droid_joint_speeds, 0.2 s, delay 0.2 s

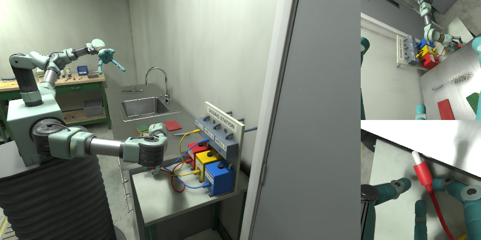R joints 83 46 -99 106 -113 92 -124, 430 -208 886, -19 12 -97, 88 -41 -22, 33, tips 0 -24 147, 21 12 147, -21 12 146. L joints 146 55 -127 86 -26 86 151, 445 197 1391, 2 -93 -38, -89 16 -43, 142, tips 0 82 147, 71 -41 147, -71 -41 147. Torso joints 395. Base. Camera 51 -1006 1580, 54 73 -42, 80 -60 -2

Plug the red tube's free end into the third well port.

[0.00, 0.00, 0.00, 0.01, 0.00, 0.00, 0.00, 0.77, 0.000, 0.000, 0.000, 0.000, 0.000, 0.000, 0.000, 0.000, 0.000, 0.00, 0.00, 0.00, 0.00, 0.00, 0.00, 0.00, 0.00, 0.000, 0.000, 0.000, 0.000, 0.000, 0.000, 0.000, 0.000, 0.000, 0.000, 0.000, 0.000, 0.00]
